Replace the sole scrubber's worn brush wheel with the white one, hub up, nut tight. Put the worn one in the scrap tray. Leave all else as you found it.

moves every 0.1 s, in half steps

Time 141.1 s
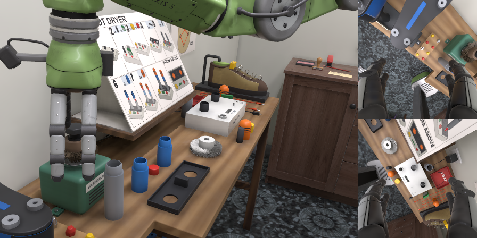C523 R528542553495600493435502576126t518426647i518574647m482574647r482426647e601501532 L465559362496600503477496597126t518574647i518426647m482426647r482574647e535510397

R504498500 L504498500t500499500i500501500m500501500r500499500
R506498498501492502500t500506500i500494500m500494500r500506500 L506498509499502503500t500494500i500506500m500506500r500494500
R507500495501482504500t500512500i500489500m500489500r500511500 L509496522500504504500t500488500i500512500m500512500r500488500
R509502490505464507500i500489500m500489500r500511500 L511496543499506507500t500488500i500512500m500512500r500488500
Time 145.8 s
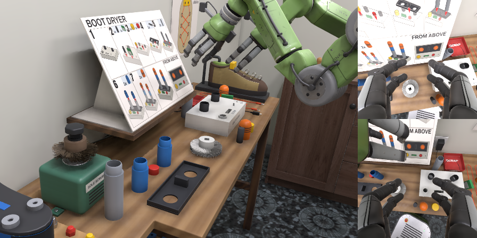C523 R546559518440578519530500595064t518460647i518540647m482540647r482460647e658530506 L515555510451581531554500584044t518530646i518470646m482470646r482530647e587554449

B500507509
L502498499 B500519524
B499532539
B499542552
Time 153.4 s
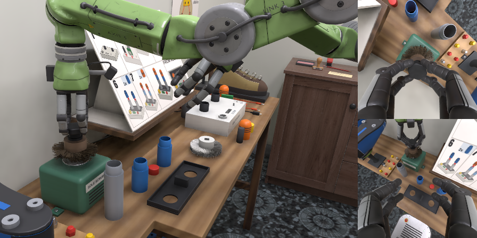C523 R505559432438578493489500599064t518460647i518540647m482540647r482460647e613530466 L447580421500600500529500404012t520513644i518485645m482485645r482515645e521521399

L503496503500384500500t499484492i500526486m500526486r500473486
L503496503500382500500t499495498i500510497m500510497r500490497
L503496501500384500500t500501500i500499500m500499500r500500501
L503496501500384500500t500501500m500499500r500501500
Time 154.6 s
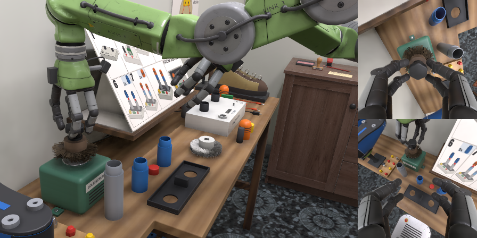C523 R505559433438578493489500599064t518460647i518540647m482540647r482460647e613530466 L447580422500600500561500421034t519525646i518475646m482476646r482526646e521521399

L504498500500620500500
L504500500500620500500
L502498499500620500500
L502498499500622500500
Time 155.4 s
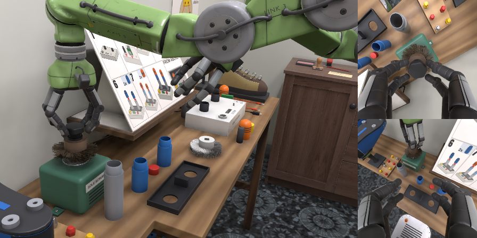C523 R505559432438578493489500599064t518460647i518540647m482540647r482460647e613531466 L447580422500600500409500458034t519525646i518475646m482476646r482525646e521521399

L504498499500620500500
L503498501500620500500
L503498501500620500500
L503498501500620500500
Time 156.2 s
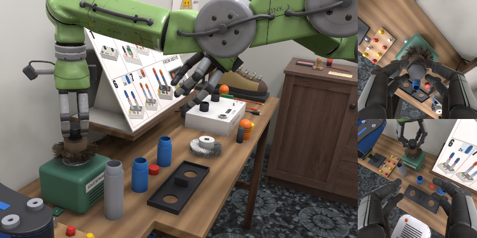C523 R505559432438578493489500599064t518460647i518540647m482540647r482460647e613531466 L447580421500600500478500598034t519525646i518475646m482476646r482525646e521518399

L503498501500622500500t500498500i500503500m500502500r500498500
L503496501500620500500t500492500i500508500m500508500r500492500
L503496501500612500500t500497500i500502500m500502500r500497500
L504498500501572502500t500493498i500512497m500512497r500488497
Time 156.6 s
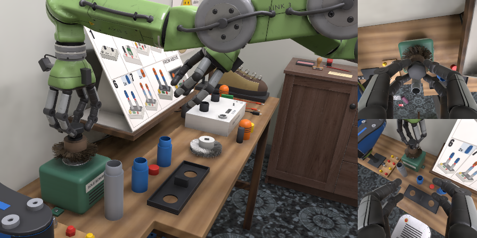C523 R505559432438578493489500599064t518460647i518540647m482540647r482460647e613531466 L447580422500600500558500582024t519520646i518480647m482479646r482521646e521516399

Lt500485494i500524490m500524490r500476490
L502498499500504500500t500475488i500536480m500537480r500464480
Lt500477488i500535479m500536479r500465479
Lt499481491i500530483m500532483r500468483
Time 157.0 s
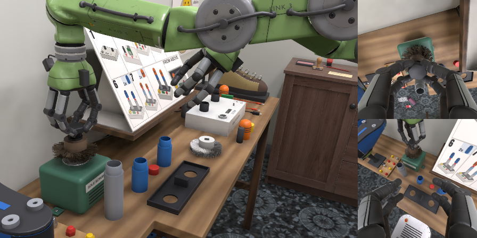C523 R505559432438578493489500599064t518460647i518540647m482540647r482460647e613531466 L447580421500600500562500579012t520513644i518485644m482484645r482516645e521516399

Lt499487494i500524488m500525488r500475488
L503496503500490500500t499483492i500529484m500531484r500469484
L503496503500450500500t499480489i500533480m500534480r500466480
L503496501500406500500i500533481
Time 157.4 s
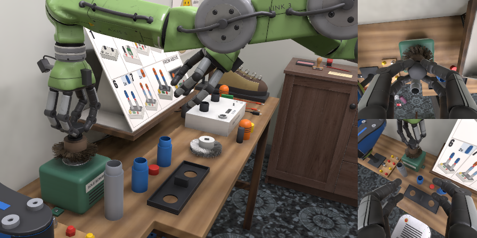C523 R505559432438578493489500599064t518460647i518540647m482540647r482460647e613531466 L447580421500600500541500591012t520513644i518485644m482484645r482516645e521516399

L503496501501382502500r500466481
L503496503499378503500
L503496503500378500500
L503496503500378500500
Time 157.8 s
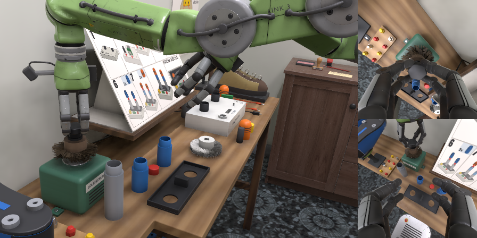C523 R505559432438578493489500599064t518460647i518540647m482540647r482460647e613531466 L447580421501600500454500589011t520513643i518486644m482484645r482516645e521518399

L503494503500378500500
L503494503500378500500
L503496503500378500500
L501496504498378501500
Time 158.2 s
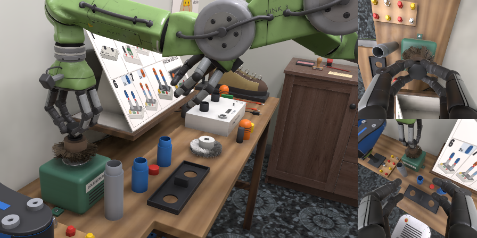C523 R505559432438578493489500599064t518460647i518540647m482540647r482460647e613531466 L447580421501600500402501520011t520513643i518486644m482484645r482516645e521519399

L501496504498378501500
L501496502501378502500
L501496502500380500500
L501496502500380500500
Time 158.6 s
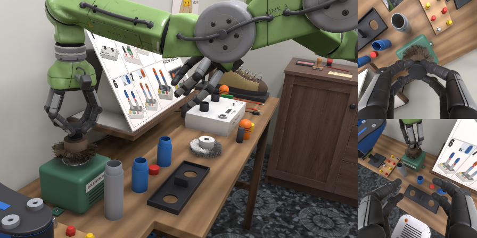C523 R505559432438578493489500599064t518460647i518540647m482540647r482460647e613531466 L447580421501600500423501437011t520513643i518486644m482484645r482516645e521520398

L501496502498378501500
L501494502500378500500
L501496502500378500500
L501496502500378500500
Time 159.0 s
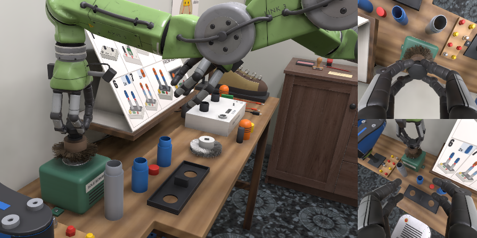C523 R505559432438578493489500599064t518460647i518540647m482540647r482460647e613531466 L447580421500600500490500400011t520513643i518486644m482484645r482516645e521521399

L501494502500378500500
L501496502500378500500t499486493i500525487m500526487r500473487
L503496501500378500500t500495498i500509497m500510497r500490497
L503494501500380500500t500501500i500499500m500499500r500500501
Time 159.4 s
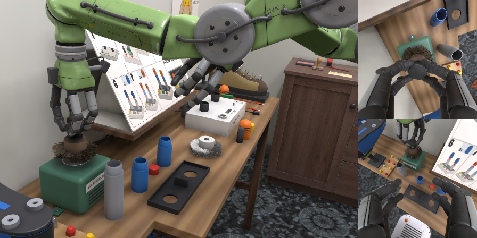C523 R505559432438578493489500599064t518460647i518540647m482540647r482460647e613531466 L447580421500600500579500439013t520514644i518485645m482484645r482517645e521521399

L503496501500380500500t500501500i500499500m500499500r500501500
L503496501500388500500t500501500i500498500m500499500r500501500
L504498500501428502500t500501499m500498499r500501499
L504498500501482502500t499503499i500497499m500497499r500502499
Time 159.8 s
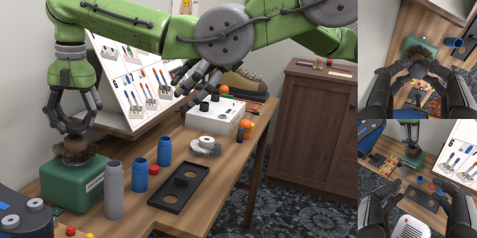C523 R505559432438578493489500599064t518460647i518540647m482540647r482460647e613531466 L447580421500600500600500498017t521516644i518483645m482482645r482520646e521522399

L504498500500544500500r500502499
L503498501500594500500t499503500i500497499m500498500
L502498499500616500500t500500501i500499500
L502498499500620500500
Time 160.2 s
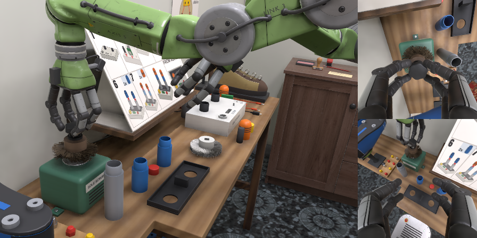C523 R505559433438578493489500599064t518460647i518540647m482540647r482460647e613531466 L447580421500600500577500437023t520519644i518480644m482479645r482522645e521521399

L504498499500622500500
L504498499500622500500r500499500
L504498499500622500500t500499499
L503498501500620500500
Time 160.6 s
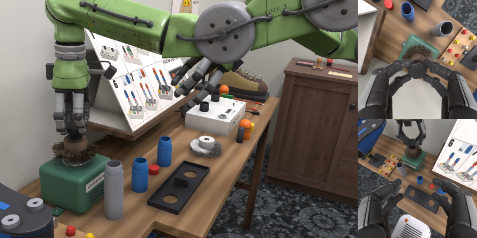C523 R505559432438578493489500599064t518460647i518540647m482540647r482460647e613531466 L447580421500600500498501400022t520518644i518480644m482479645r482521645e521521398

L503498501500620500500
L503496501500620500500
L503498501500622500500
L503498501501622502500e501500502
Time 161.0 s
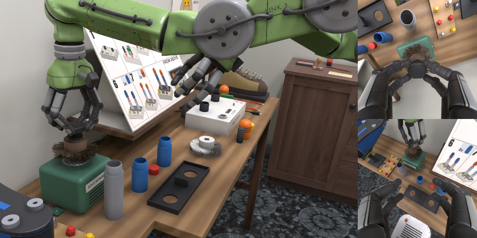C523 R505559432438578493489500599064t518460647i518540647m482540647r482460647e613531466 L447579421501600500428501431022t520518643i518480644m482479645r482521645e520519399

L504498500501620502500
L503498501500620500500
L503498501498620501500
L503496501501622502500
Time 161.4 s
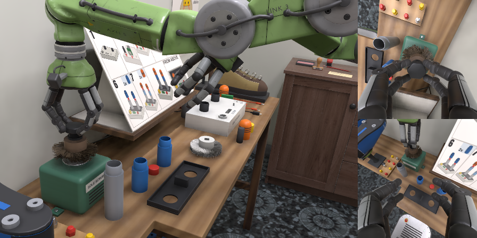C523 R505559432438578493489500599064t518460647i518540647m482540647r482460647e612531466 L447580421500600500403500523022t520518643i518480645m482479645r482521645e521519399

L504498500500622500500
L504498499500620500500i500502500e498496501
L502498499500620500500
L502498499500620500500i500502500
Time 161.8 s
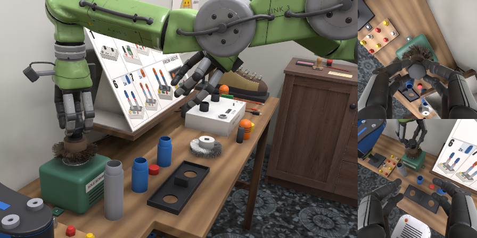C523 R505559432438578493489500599064t518460647i518540647m482540647r482460647e612531466 L447580421501600500457501590021t520518643i518480645m482479645r482521645e521518399

L503498501501622502500
L504498500501622502500t499504503i500499502m500499502r500501502
L504498500500620500500t499498503i500501502m500497502r500495502
L503498501500612500500t499496503r500493502
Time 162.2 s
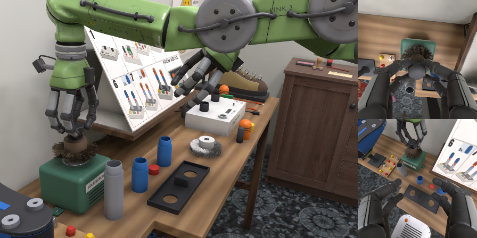C523 R505559432438578493489500599064t518460647i518540647m482540647r482460647e612531466 L447580421500600500543500590022t519519646i518480647m482477646r482520647e521516399

L503498501500572500500t499497501i500504500r500496500
L504498499500526500500t499497500i500505500r500500499
Lt500495498i500509497m500509497r500489496
Lt500485493i500523490m500524491r500474489
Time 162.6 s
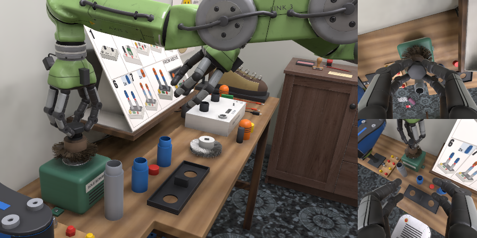C523 R505559433438578493489500599064t518460647i518540647m482540647r482460647e612531466 L447580422500600500562500579016t519515646i518483647m482479646r482518647e521515399

Lt500480490i500528485m500530486r500468484
Lm500526489r500470485
L502496499500492500500t499481490i500531483m500530486r500466481
L502496499500450500500t499479488i500534480m500533483r500463478
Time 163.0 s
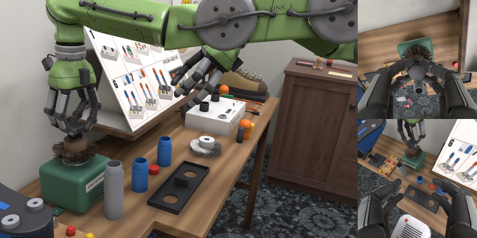C523 R505559433438578493489500599064t518460647i518540647m482540647r482460647e612531466 L447580422500600500556500583010t519512645i518485645m482482645r482516646e521515399

L504496499500406500500t499478488i500535479m500534482r500461477
L504496499499384503500
L504496500498380501500
L504496500500378500500t499480489i500534480m500533483r500463479
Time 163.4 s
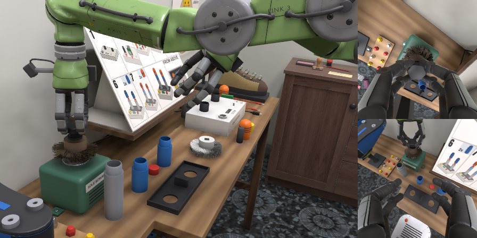C523 R505559432438578493489500599064t518460647i518540647m482540647r482460647e612531466 L447580421501600500475501597009t520511644i518485645m482482645r482516646e521517399

L504496500500378500500
L504496500500380500500i500533481m500532484r500464480
L505496502498380501500
L505496502498380501500t498481490
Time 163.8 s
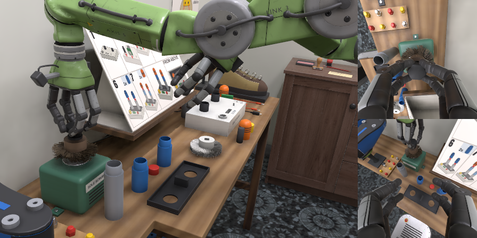C523 R505559432438578493489500599064t518460647i518540647m482540647r482460647e612531466 L447580421501600500409501541009t520510644i518485645m482482645r482516646e521519399

L505496502500378500500
L503496503500378500500
L503496503500378500500
L503496503498380501500t498482491i500532482m500531484r500465481
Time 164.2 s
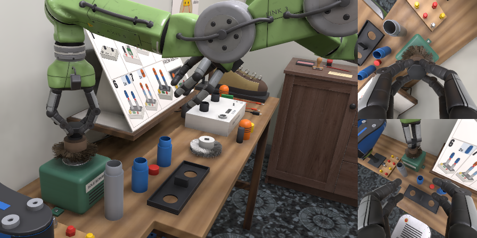C523 R505559432438578493489500599064t518460647i518540647m482540647r482460647e612531466 L447580421500600500411500454009t520511644i518485645m482482645r482516646e521520398

L501496504500380500500
L501496504500380500500
L501496504500380500500
L501496504500378500500
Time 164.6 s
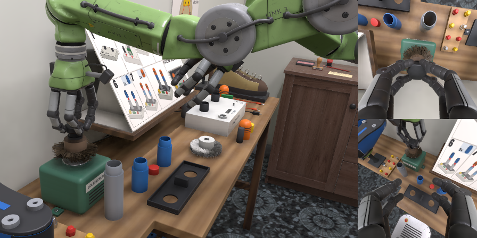C523 R505559432438578493489500599064t518460647i518540647m482540647r482460647e612531466 L447580421500600500469500405009t520511644i518485645m482482645r482516646e521522398

L500496504500380500500
L499496503500380500500t498482491i501531483m501530485r501466481
L499496503500380500500t499487493i501524488m501523489r501473487
L499496503500378500500t500495498i500509497m500508497r500490497
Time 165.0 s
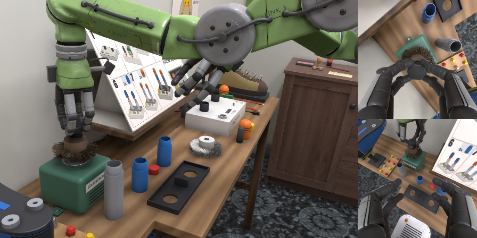C523 R505559432438578493489500599064t518460647i518540647m482540647r482460647e612531466 L447580421500600500563500423010t520511645i518486645m482482645r482517646e521522399

L500496500501378502500t500501500i500499500m500499500r500500501
L500496500501378502500r500501500
L500498500500388500500t499501499i500498499m500498500
L502498499500428500500t499501500i500498500m500498500r500501499
